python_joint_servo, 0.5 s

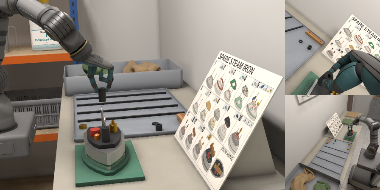R joints 12 11 -40 100 47 63 -67, 412 -236 188, -1 18 -98, 100 1 -1, 8, tips 13 25 104, 13 52 105, 6 38 52. Torso joints 464. Base. Camera 355 -1471 467, 13 96 -24, 99 -15 -4
arm.servo_j([0.213, 0.189, -0.706, 1.746, 0.821, 1.098, -1.173])
arm.gripper.move(0.008)
arm.move_thumb(0.013, 0.025, 0.104)
arm.move_index(0.013, 0.052, 0.105)
arm.move_middle(0.006, 0.038, 0.052)
torso.move(0.464)
base.move(0.000, 0.000, 0.000)

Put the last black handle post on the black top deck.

arm.servo_j([0.324, 0.315, -0.719, 1.590, 0.893, 1.218, -1.229])
arm.gripper.move(0.000)
arm.move_thumb(0.014, 0.037, 0.100)
arm.move_index(0.015, 0.040, 0.101)
